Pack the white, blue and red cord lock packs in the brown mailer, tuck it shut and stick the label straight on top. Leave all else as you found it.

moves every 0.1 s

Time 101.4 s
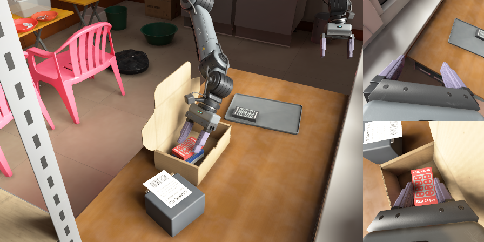C537 R502678452455578456430499571054e513596557 L655656563491574434401500514094e655612688

R500509499499500500515
hold
hold
hold
hold
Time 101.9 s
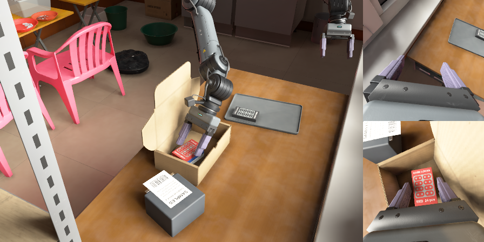C537 R502680452455578456430500571069e515596556 L655656563491574434401500514094e655612688

hold
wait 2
R501494503 L498501501500503500460e507499500
R504486506 L494501503501506499460e514497499
R509477512501497500500 L490502505502510499460e523495497
R514470518501494500500 L486504507502514499500e531494495
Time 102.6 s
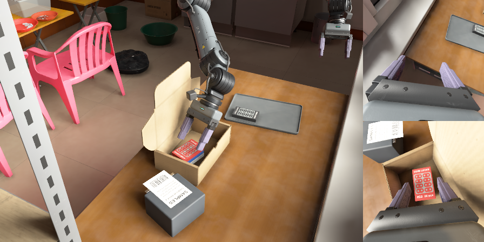C537 R504674455456578455428500570069e509598561 L653657564486575436403501523083e661611687

R523474525501487500500 L485506509503517498460e533493492
R531481530501479500500 L484506510504518498462
R536487532501474501500 L484505510503518498500
R539489533502471501500 L483505509503519499500
R541491534502469500500e479499529 L483504509503519499500
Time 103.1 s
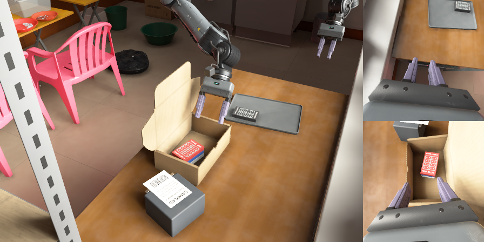C537 R521663471475579443407497537069e493599579 L644660570469579448416502554030e673608682

R542491534502469500500e482498526 L485504509503518498500
R541492536502470500500e483495520 L484505510504518498500
R541491536502469500500e484493515 L484505509504518498500
R542491536502469501500e486493511 L484504508503518498500
R542492537502469501500e488492505 L486504509503516499500e510497482
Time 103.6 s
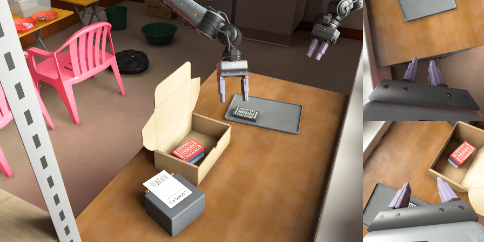C537 R544658490508581441402495480069e483596590 L635662575457584466439501579030e678607672

R541492538502469500500e490492500 L490503507502512499500e512495485
R541492538503469500500e492492496 L495502504501508499500e510495490
R539493540503469500500e494492493 L497501502e505497495
R537493542502470500462e495492491
R533495545502470500500e495493490
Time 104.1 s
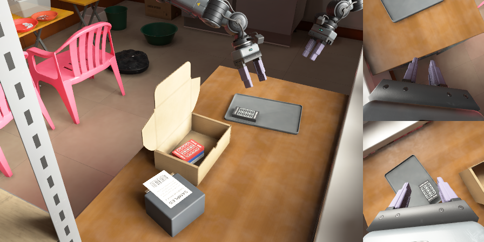C537 R566654511537583458429496430069e479592588 L632663577454585473450500586030e682605667

R530498548503469500500e497494489
R526499550503469501500e498494489
R523500551502469501500e500495490
R520501550502470500500e503498490
R518501547503473500500
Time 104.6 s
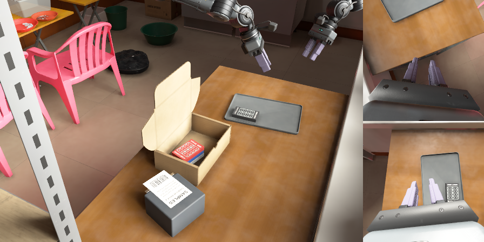C537 R579653535551585484474497404031e478589583 L632663577454585473450500586030e682605667

R514501535502480500500
R508501521501487500500
R504500510
R501500503501498500500
hold
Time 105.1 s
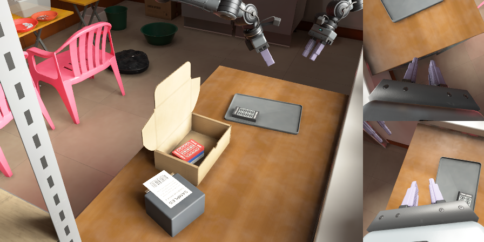C537 R585653549553585500500500400031e480590580 L632663577454585473450500586030e682606667

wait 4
L499500500
hold
hold
hold
R500498500 L500499500
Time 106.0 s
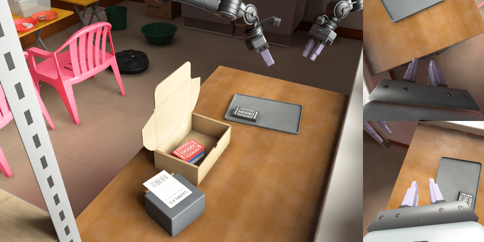C537 R585653549553585500500500400031e480590580 L632663577454585473449500586030e682606667

R500495500e501496501 L500495500e500495498
R500490499e501491501 L500490499e500489498
R500485500e501485501 L501485499e500484499
R500481500e500481500 L500481500e500481499
R500477500e500479498 L500477500e501479499
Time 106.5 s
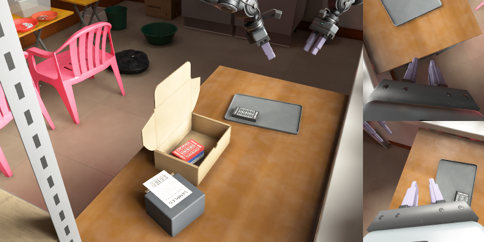C537 R584645549553585500500500400031e480584580 L632655577454585473450500586030e682599667

R500475500e500478497 L500474500e501479498
R500477500e500479499 L500477500e501480499
R500480500e500480500 L500480500e500480499
R500481501e500480500 L500481501e500480499
R500479500e500480499 L500479500e500480499
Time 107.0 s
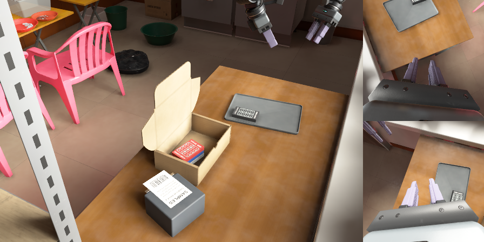C537 R585633549553585500500500400031e480572579 L632643577454585473450500586030e682588667

R500480500e500480500 L500481500e500480499
R500482500e501481501 L500482500e499480499
R500481500e501480500 L500481500e499480499
R500479500e500479499 L500479500e500480499
R500480500e500480500 L500480500e500480499
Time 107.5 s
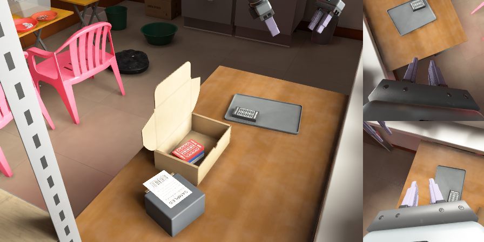C537 R585623549553585500500500400031e480561579 L632633577454585473449500586030e682577667

R500480500e500480500 L500480500e500480499
R500481500e500481501 L500481500e499480499
R500480500e500480500 L500480500e500480499
R500480500e500480500 L500480501e500480499
R500481500e500480500 L500481500e500480499
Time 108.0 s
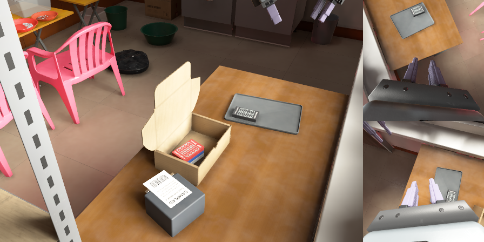C537 R585611549553585500500500400031e480550579 L632621577454585473450500586030e682566667

R500482500e500481500 L500482500e499480499
R500481500e500481500 L500481500e499480499
R500479500e500480500 L500479500e500480499
R500481500e500480500 L500481500e500480499
R500486500e501482502 L500485500e498481500
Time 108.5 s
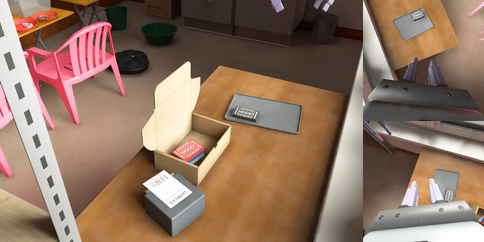C537 R584600549553585500500500400031e480539579 L632610577454585473450500586030e682555667

R500490500e501487503 L500491500e498485500
Re501494502 L500496500500500500500e499493500
R500499500
hold
hold
hold
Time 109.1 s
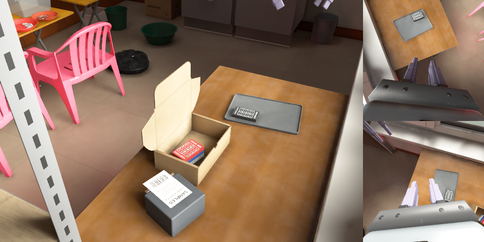C537 R585599549553585500500500400031e480536580 L632609577454585473450500586030e682551667

B502499497
L500499500 B505496490
L500499499 B509494481
B514491473
B518489465
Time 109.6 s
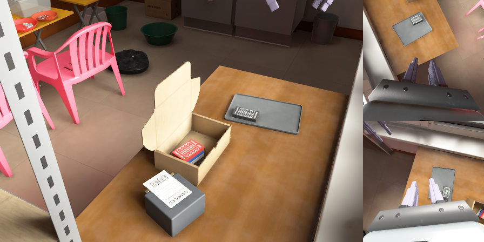C537 R578599543553585497494500400031e476536581 L627609568453585476455500590030e682551657

B521486458
B524484451
B528482444
B531480438
B533478434
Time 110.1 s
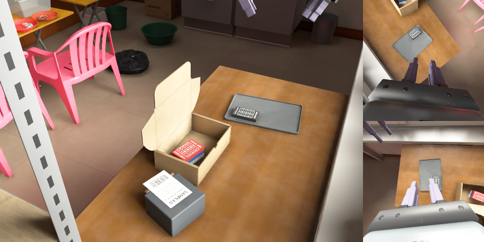C537 R558599530552585487476500403031e464536587 L611609546449585485473500596030e681551621

B535476429
B536474425
B538473423
B539473421
B539473419
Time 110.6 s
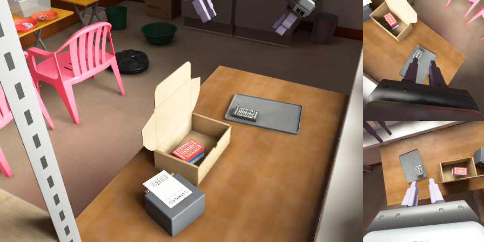C537 R517599517545585471446500416031e448536599 L573609515447585502504500600030e665551570

B539472418
B539473419
B538473422
B537474424
B536475427
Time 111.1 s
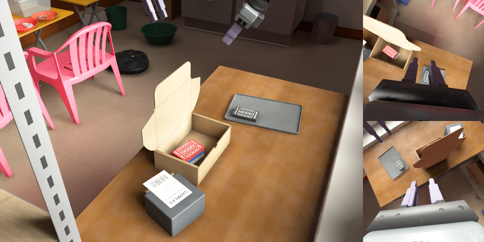C537 R477599518534585459423500436031e436536616 L529609499450585518534500594030e634551523

B534477431
B532479436
B529481441
B526483447
B523485453
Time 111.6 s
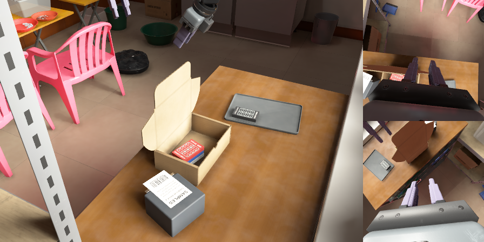C537 R448599526524585453411500455031e430536632 L495609496455585529555500584030e600551494

B519487461
B516490469
B512493477
B508495485
B503498493
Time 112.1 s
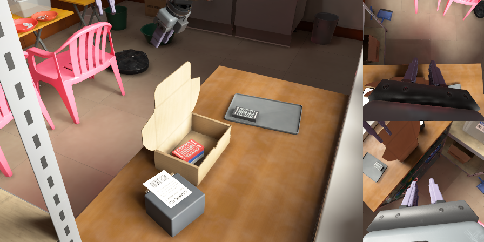C537 R437599531519585451407500464031e429536640 L480609497458585533562500578030e583551483

B500502495
B500509490
B501516482
B501523473
B501529465
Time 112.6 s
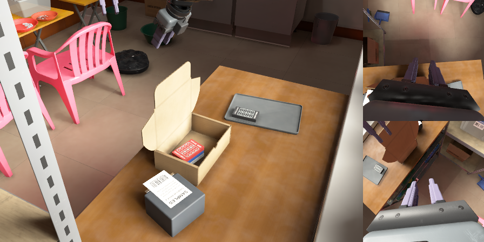C537 R441599532516585449405500470031e437536641 L482609495461585536567500574030e583551476

B501536458
B502542451
B503547444
B503552438
B504557433
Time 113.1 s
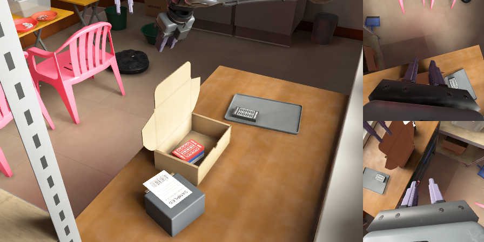C537 R453598533505585447400500490031e470536640 L485609488469585543581500558030e581551450

B504560429
B504563425
B505566422
B505567420
B506568419
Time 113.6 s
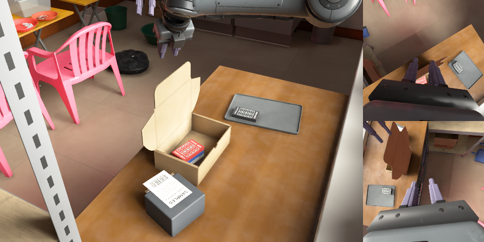C537 R470599529489585448402500520031e517536627 L488609476483585550595500532030e568551413

B506568419
B505568420
B505567421
B505564423
B504561426
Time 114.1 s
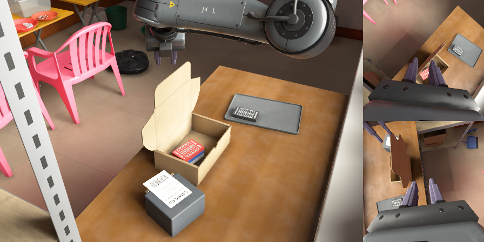C537 R486599520474585453412500548031e560536599 L487609465499585553600500502030e544551380

B504558430
B503555435
B503550441
B502544448
B502538454
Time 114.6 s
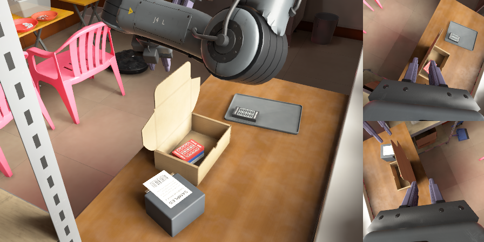C537 R495599510464585461426500567031e587536569 L484609456511585552598500479030e519551360

B501533461
B501527469
B500520477
B500512484
B500505493
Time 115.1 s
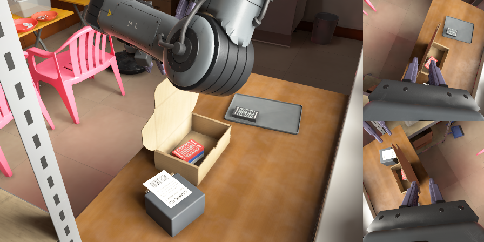C537 R498599506461585464433500574031e597536553 L482609453516585551595500470030e506551353

hold
hold
hold
hold
R504505498 L499502495
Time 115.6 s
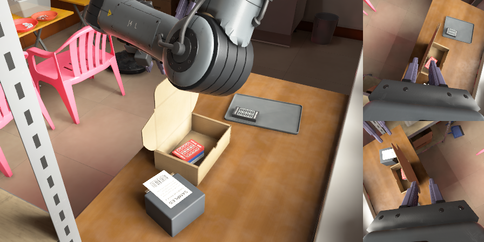C537 R498599506461585464433500574031e597536553 L482609453516585551595500470030e506551353

R508512497 L498505489e497494487
R515523493 L498510478e496489478
R521531491500499500500 L495515471500499500500e502489474
R526537489 L496521468e508492477
R527539489500499500500 L496526469500499500500
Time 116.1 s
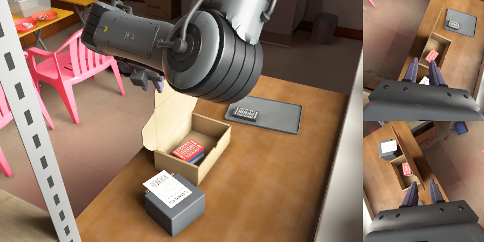C537 R509614501462585464432500573031e605537548 L480617440516585551596500471030e506547343

R526538489 L496528473500499500500
R523534490 L497527478500499500500e503495490
R517524494 L498521487e498495493
R509514496500499500500e503499499 L498512493e496496496
R504507499e498497506 L498506497e496496497
